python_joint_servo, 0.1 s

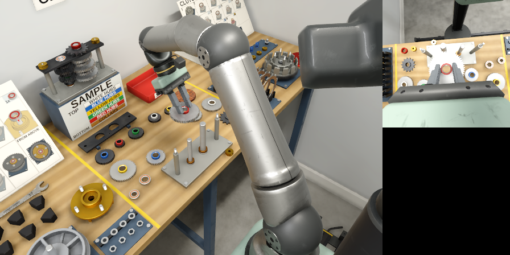R joints 17 37 1 80 -9 92 -15, 501 -171 175, -50 -1 -87, -1 100 0, 29. Torso joints 547. Base. Camera -32 361 816, 49 -52 -70, -75 -66 -3
arm.servo_j([0.296, 0.642, 0.012, 1.400, -0.155, 1.597, -0.258])
arm.gripper.move(0.029)
torso.move(0.547)
base.move(0.000, 0.000, 0.000)

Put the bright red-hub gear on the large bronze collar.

arm.servo_j([0.319, 0.532, 0.003, 1.557, -0.164, 1.553, -0.280])
arm.gripper.move(0.018)
